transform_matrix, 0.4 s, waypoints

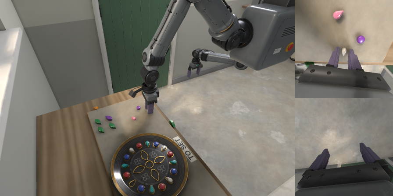R 528 -81 577, 0 0 -100, 0 100 0, 94. L 90 618 809, 0 1 -100, 99 -17 0, 29. Base. Camera -474 922 1410, 68 -36 -64, -47 -88 -1
right matrix: -1.000 0.000 0.000 0.528 0.000 1.000 0.000 -0.081 0.000 0.000 -1.000 0.577; gripper: 0.094
left matrix: 0.166 0.986 0.003 0.090 0.986 -0.166 0.005 0.618 0.005 0.002 -1.000 0.809; gripper: 0.029
base: 0.000 0.000 0.000

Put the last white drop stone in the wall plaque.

left matrix: 0.167 0.986 0.003 0.090 0.986 -0.167 0.006 0.618 0.006 0.002 -1.000 0.811; gripper: 0.011
